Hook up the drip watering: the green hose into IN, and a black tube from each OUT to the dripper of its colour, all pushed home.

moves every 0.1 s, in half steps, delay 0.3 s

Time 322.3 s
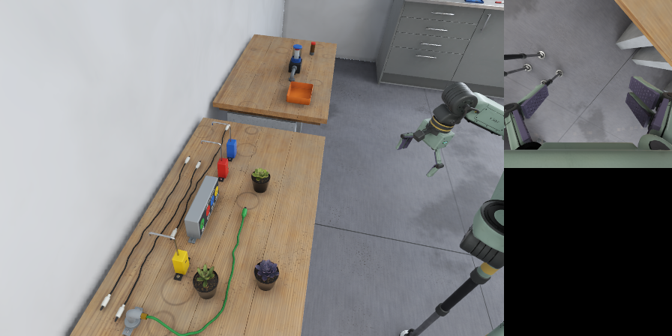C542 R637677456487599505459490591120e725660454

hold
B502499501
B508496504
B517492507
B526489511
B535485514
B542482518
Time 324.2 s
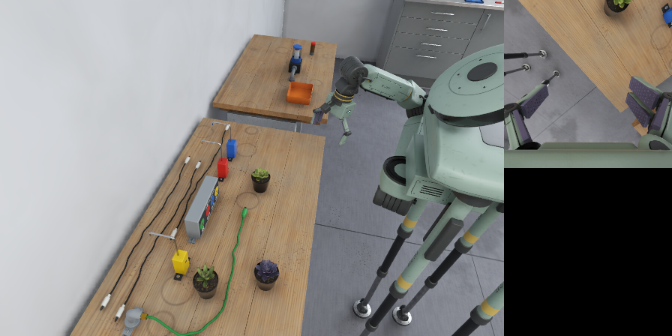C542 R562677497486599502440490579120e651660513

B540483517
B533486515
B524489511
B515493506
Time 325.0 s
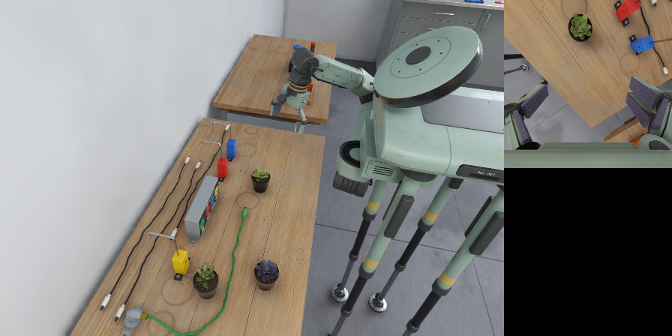C542 R536677506486599501434490575120e620660531

hold
R490506478500500500478
R479512452502502501500
R465518427503502503500
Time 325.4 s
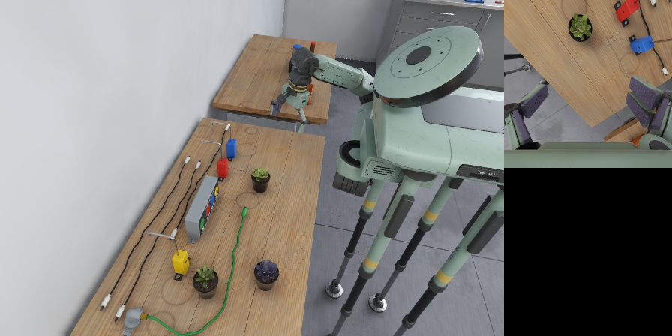C542 R536677506486599501434490575120e620660530

R458520410505504506500e443470504
R453522403506504508500e411490520
R452524402504504509500e398498522
R452524400500502513500e391500516
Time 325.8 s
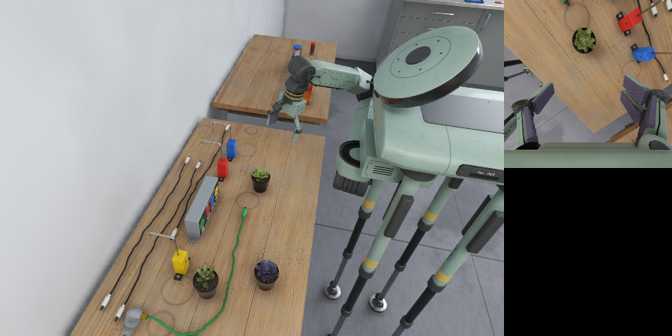C542 R528681490484599504436486576098e612654531

R454522401498502514500e399490504
R454522401494502513500e394494498
R452524400491502510500e383504493
R452524402488502507500e379510485
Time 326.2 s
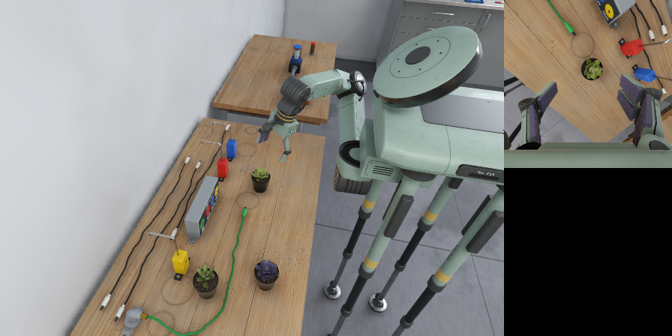C542 R520685472476597506439480577098e590652533

R452524400486502504500e375514478
R452522400486502504500e372520469
R453524399489502503500e377518458
R454524401489500501500e386520450
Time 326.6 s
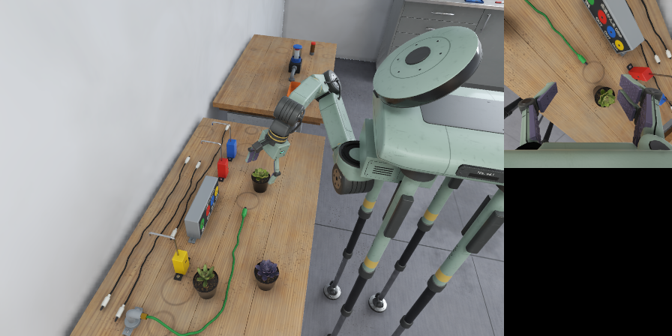C542 R508691448472596499442484580098e565653530

R453524399487500500500e392524443
R452524400487502500500e409514442
R452522400487502500500e412520437
R453520399487502500500e412532430
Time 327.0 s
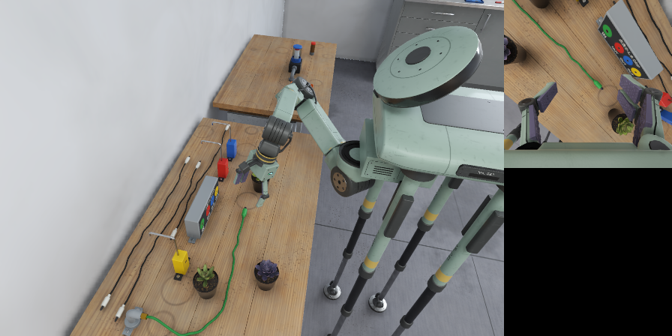C542 R500696429471596493442489581098e540657519

R452524400487502500500e423526427
R450522400489502501500e438510426
R452518402491502502500e448500422
R452516400494502500500e450500414
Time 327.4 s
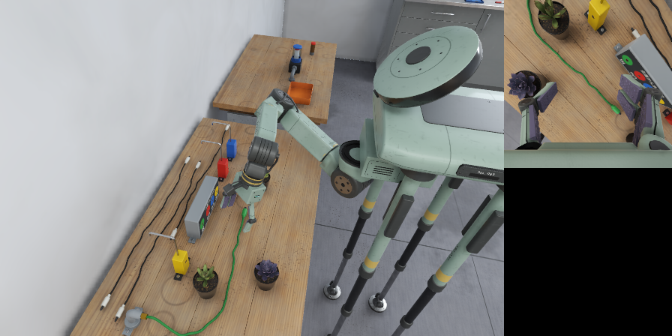C542 R489701406472595485444497583098e522661504

R452514402496504501500e455500412
R459510419
R471504443
R483500472
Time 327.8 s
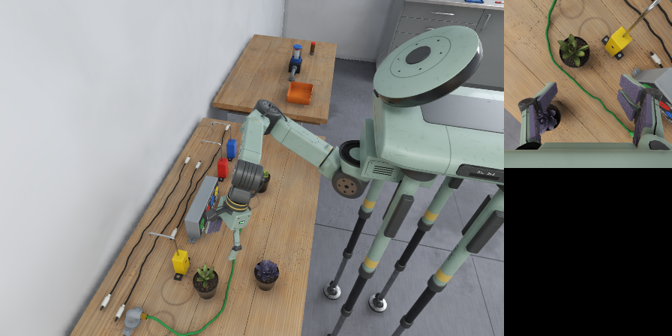C542 R480704387472594482445500584098e511661486

hold
hold
hold
R495518496
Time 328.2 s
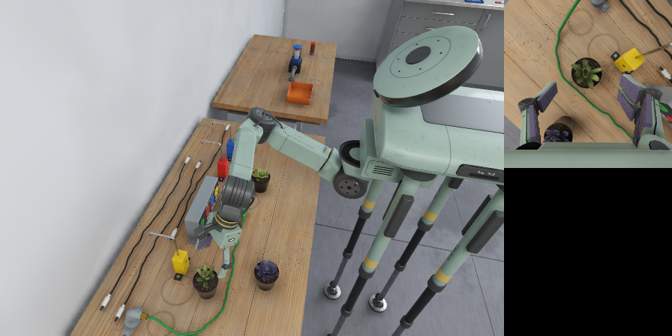C542 R477705379471594482446500584098e508661479

R490540491
R485560487
R482572484
R480580484
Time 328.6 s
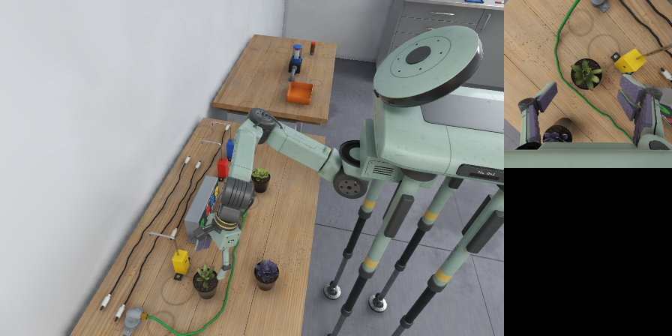C542 R475710378471594482445500584098e508663478

R477576485
R481560488
R486544492
R495522496498498499500
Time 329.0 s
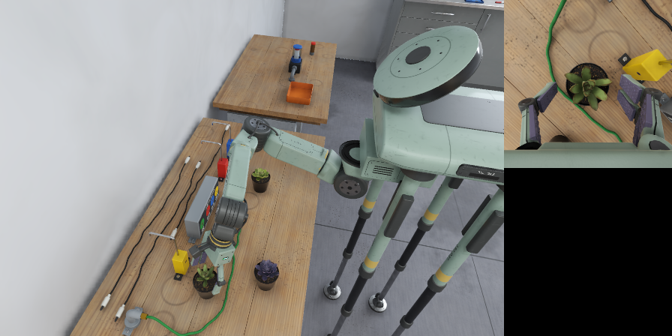C542 R471726375471594482446500584098e504670475

R498508499
R500500500500500500500
hold
R500500500500500500472
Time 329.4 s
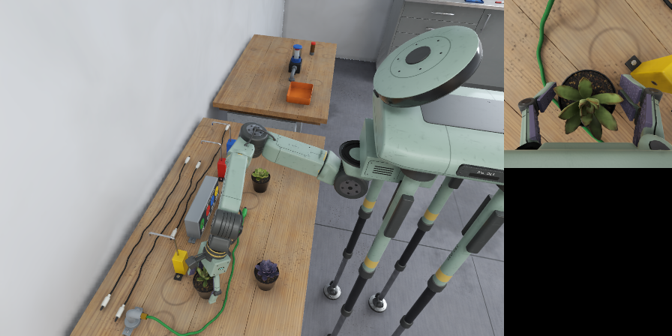C542 R469731374472594481445500583098e503673475

R500500500
hold
hold
hold
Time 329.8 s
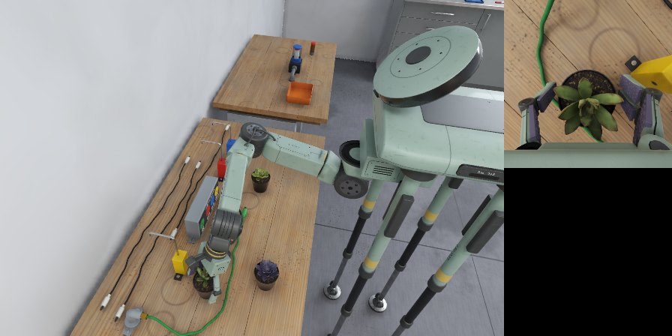C542 R469731374472594481445500583095e503673474

hold
hold
hold
hold
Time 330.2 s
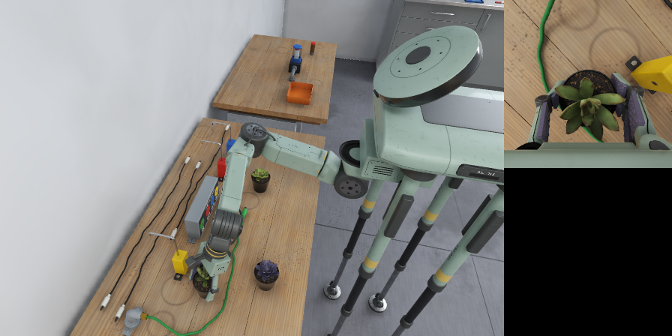C542 R469730374472594481445500583072e503673474

hold
R501494498
R499488496
R497484489
R497486482
R496494478
R494500477
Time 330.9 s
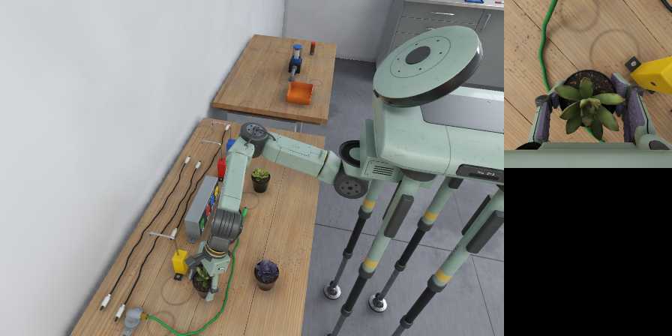C542 R469729373472594481445500583072e503672473

R495506480
R495508482
R498510487
R498508493
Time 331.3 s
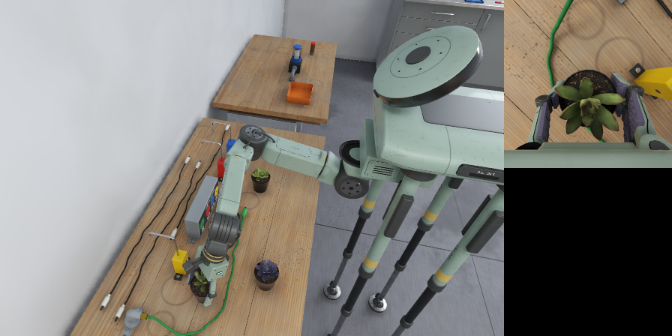C542 R468728368472594481445500584072e502672469

hold
R500502500
hold
hold
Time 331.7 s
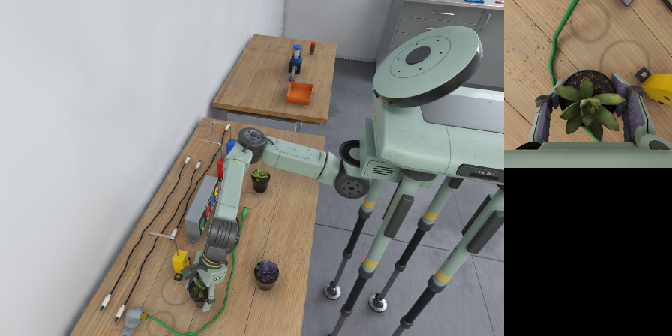C542 R468730366472594481445500583072e502673467

R502500501500500500518
hold
R500500500
hold
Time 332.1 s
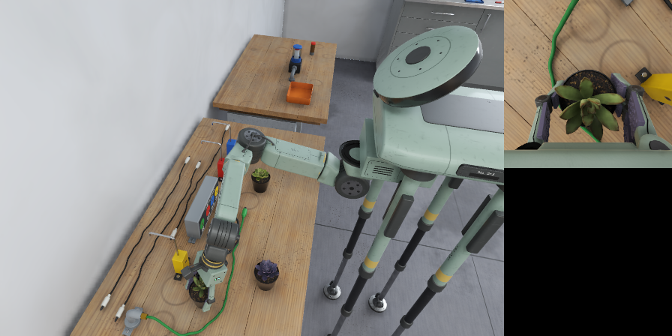C542 R468730366472594481445500583072e502673467

hold
hold
R502496501
R507478504
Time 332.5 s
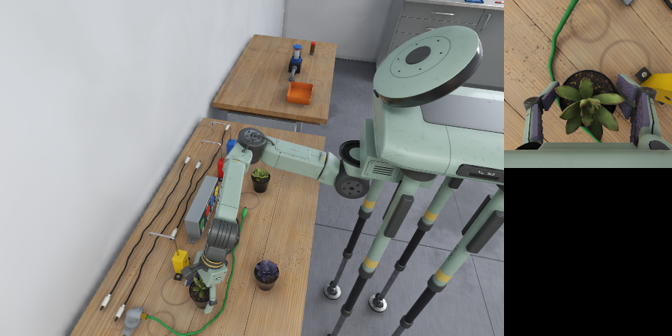C542 R468730366472594481445500583090e502673467

R514454510
R520426516
R526410518
R528408517
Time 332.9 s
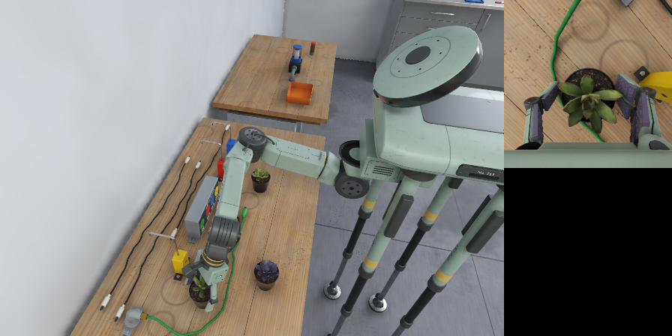C542 R470724368472594481445500584090e503671468

R525418516
R516450511
R505482504
hold
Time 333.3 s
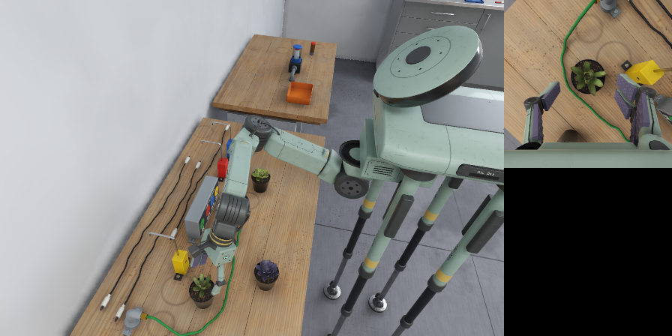C542 R475705371471594481445500583090e506661471

hold
R504502509498508499460
R507504519495518496460
R510508530491528495460e506508531
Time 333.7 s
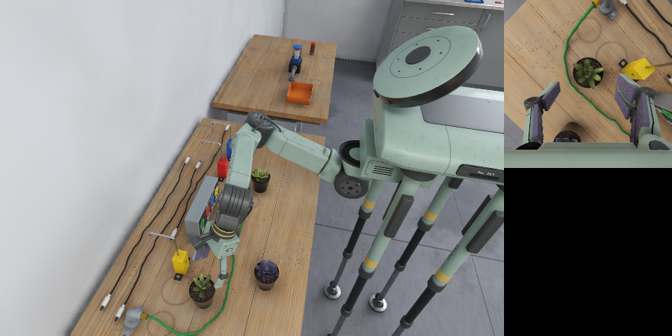C542 R476705372472594481445500584090e507660472

R514510537490532493460
R515512540490534493460
R513510539490536493466
R513510539490538491500
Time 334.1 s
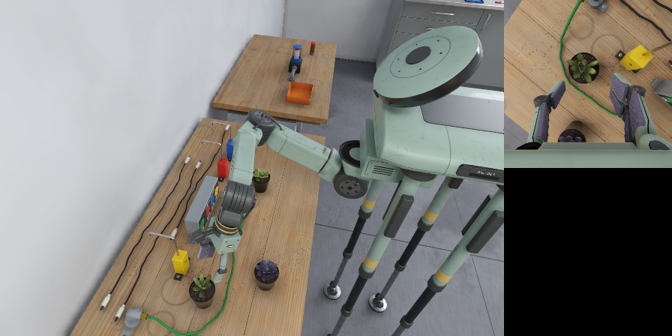C542 R478706379471594481464508593061e508661478

R515510540492536491500
R515510540492536493500
R515510540492536493500
R515510540492538491500
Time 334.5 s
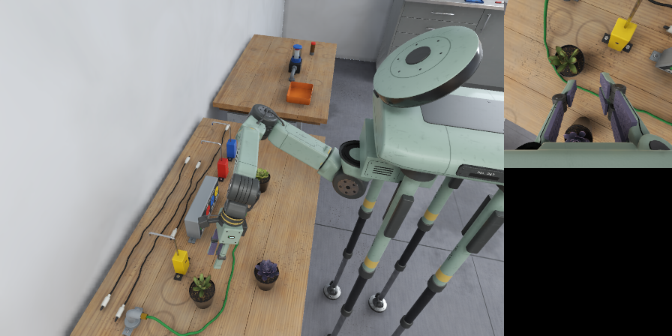C542 R481708387471594482491516598032e511661486

R515512540492538491500
R513510539493536494500
R513510541493536494500
R513510539493536494500
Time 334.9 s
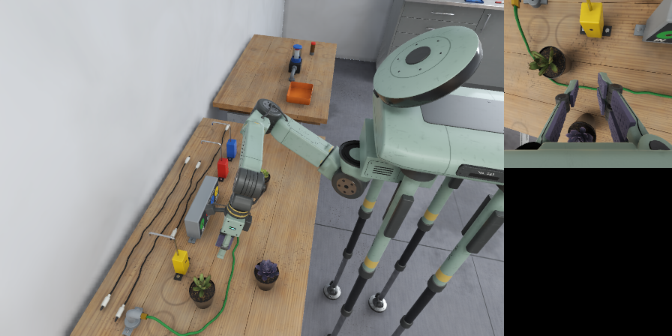C542 R484710394471594484515521596032e515660493

R513512539491538495500
R515510540491538495500
R515510540492536493500e521506533
R515510542492536493500
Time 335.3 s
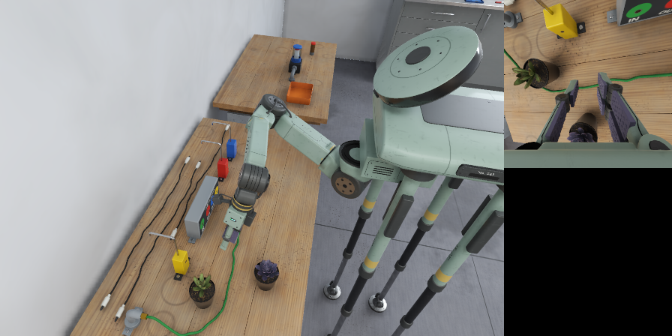C542 R487713404471595486545527585032e520660501

R513512541493538496500
R513510539493538496500
R515510540493538496500
R515510540495536496500
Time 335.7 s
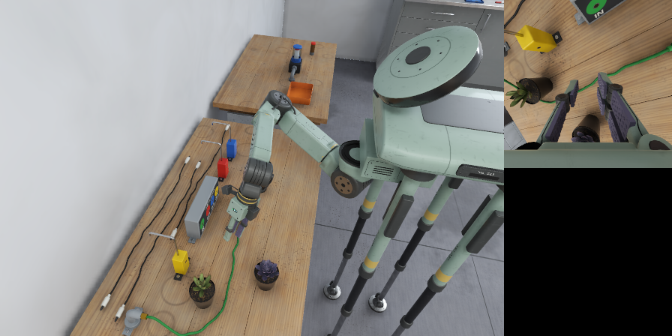C542 R490715412470595488564529571032e525660508

R515510540497538497500
R515510542497538497500e520508523
R513510541495538496500e511534526
R513512539494538498500e513530527
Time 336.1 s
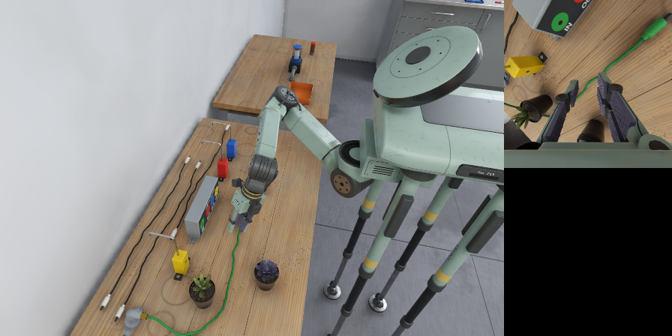C542 R493717420470595492582530549032e531659513

R513512539494538498500
R515510540494536498500
R514510537492536498500
R511508532494530500500
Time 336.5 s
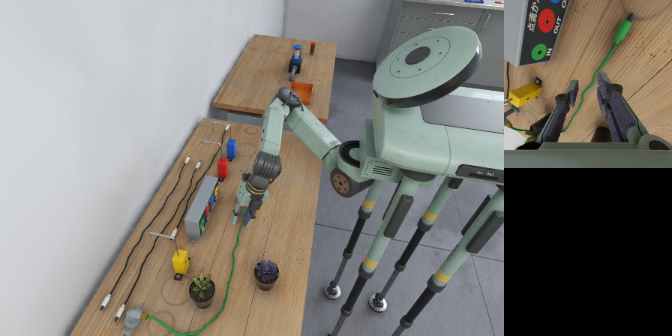C542 R497719430470595497593530519032e535664519

R508506523496520501500
R507504519496516499500e538462507
R508504517494516498500e572390488
R506504521494518498500e591356468
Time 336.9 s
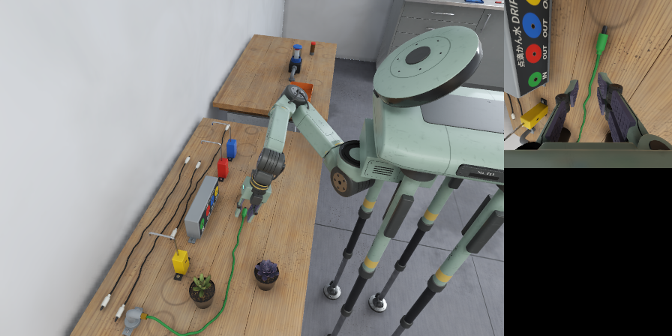C542 R499721436469595498595531500032e542664524

R506502523494518498500e572404475
R503502518e540464493
hold
hold
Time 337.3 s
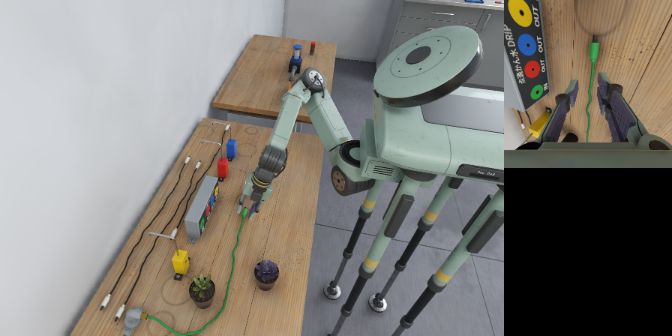C542 R500722440470595499594529485032e557642520

R501500498500500500500
R500500500
hold
hold
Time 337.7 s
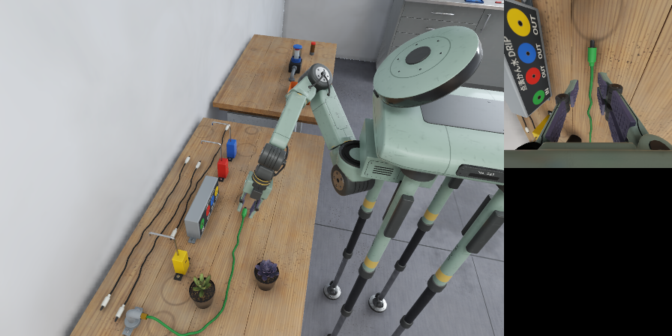C542 R500722441470595498594529485032e558641520

R498514506500502494500e483522509
R495526517501500484500e467550520
R491536524501500475500e458566523
R491538524502500471500e453572518
R494542521502500471500e451574511
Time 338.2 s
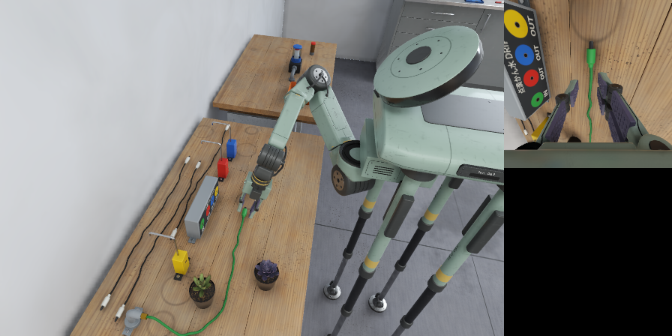C542 R500725443475597499596524485032e555646522

R495546517502498471500e454572507
R497538510501498482500e468546501
R499528504502500492500e482524499
R501514502
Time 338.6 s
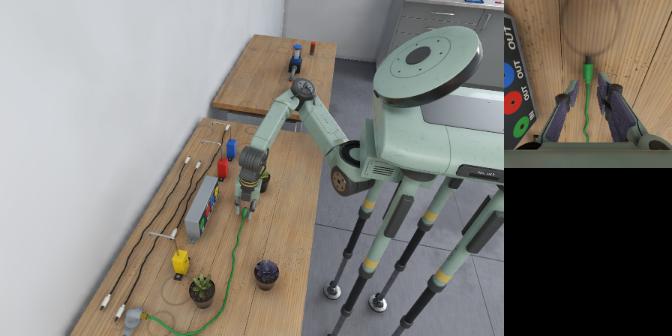C542 R498735447499600499599501486032e545661525

hold
R500500500
hold
R500500500500500500468
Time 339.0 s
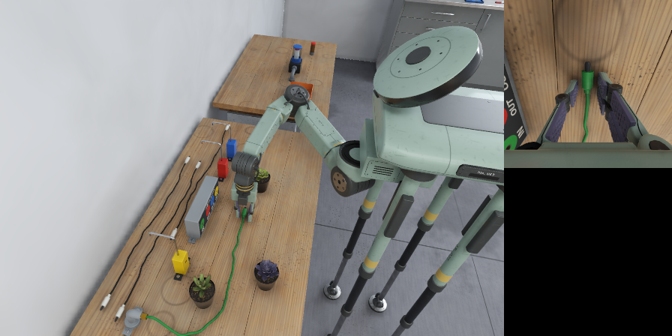C542 R498737448500600500599500486032e543665525

hold
hold
hold
hold
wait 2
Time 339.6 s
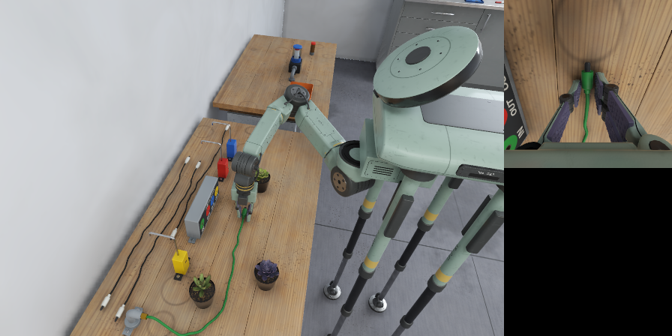C542 R498737448500600500599500486017e543665525

hold
R500496500
R500480500500498500500
R500462500499494502500
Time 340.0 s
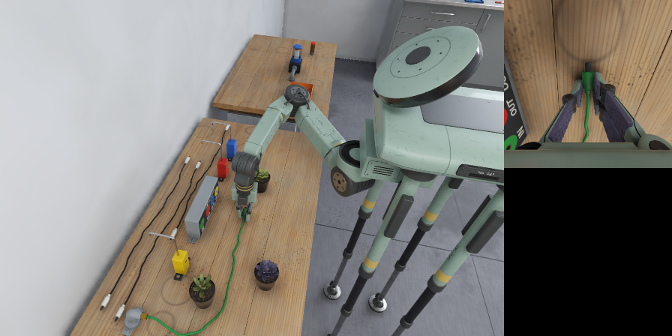C542 R498737448500600500599500486016e543665525

R500458500500482506500
R500464500500472513500
R498470499501468517500
R497474497502470521500
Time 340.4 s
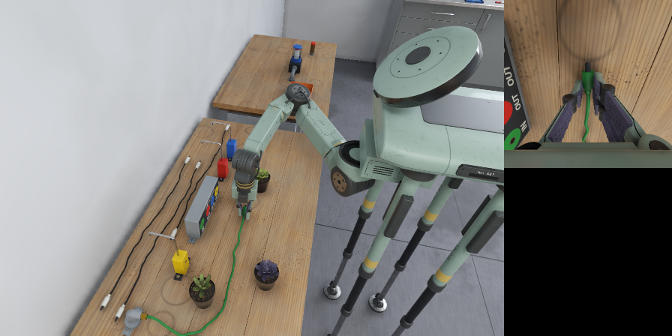C542 R498732448498600500599502489016e545662526

R492480491502470521500
R486488485502470521500
R483496480505470520500
R483498478505468518500
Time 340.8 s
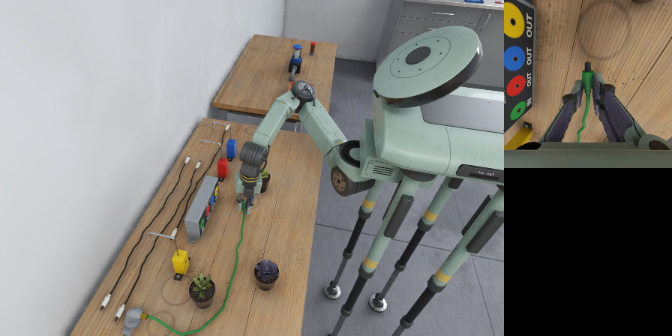C542 R498725447483599499597517515016e549661527

R483500478506466514500
R483502480508466509500
R481504478509464505500
R482504476508464502500
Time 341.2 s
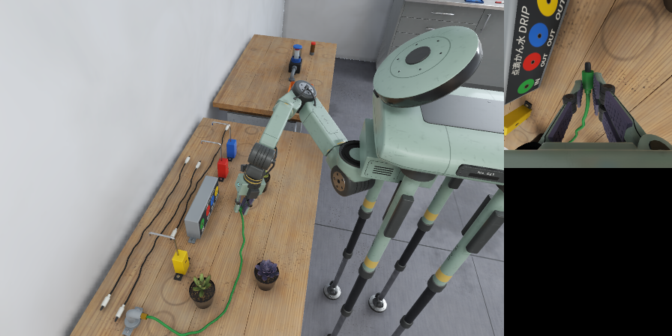C542 R494725443472596498590527535016e548662527

R484504477508464502500
R483504478510464503500
R481504478513466504500e470506483
R481504480515468506500e469502478
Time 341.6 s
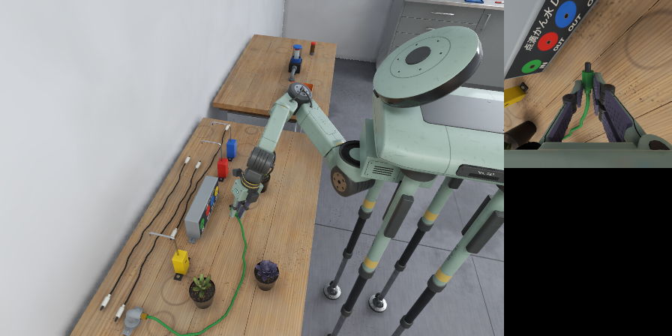C542 R490726438470595495574527561016e543663524

R483506478517468507500e470492475
R483506478519468508500e470486468
R483504480521470506500e462502466
R483504480523472507500e457516469
